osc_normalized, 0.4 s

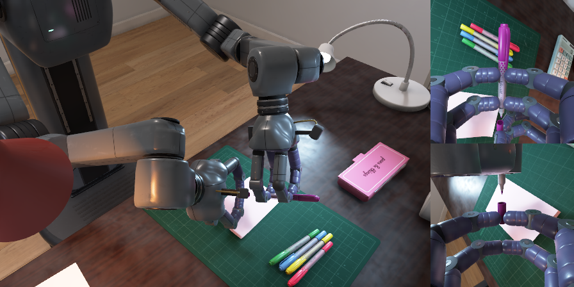R 711 16 76, -8 69 -72, 51 -59 -63, 2, tips 22 -10 155, 22 11 156, -22 6 154, -22 -7 153. L 807 48 107, 45 -32 -83, 25 -85 46, 4, tips 22 11 154, 22 -12 154, -22 -12 154, -22 11 155. Camera 1060 -365 693, -54 51 -67, 69 72 -1

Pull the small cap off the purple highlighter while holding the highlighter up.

[-0.031, -0.014, -0.011, 0.000, 0.000, 0.000, 1.00, 0.000, 0.000, 0.000, 0.000, 0.000, 0.000, 0.000, 0.000, 0.000, 0.000, 0.000, 0.000, 0.026, 0.016, 0.012, 0.000, 0.000, 0.000, 1.00, 0.000, 0.000, 0.000, 0.000, 0.000, 0.000, 0.000, 0.000, 0.000, 0.000, 0.000, 0.000]
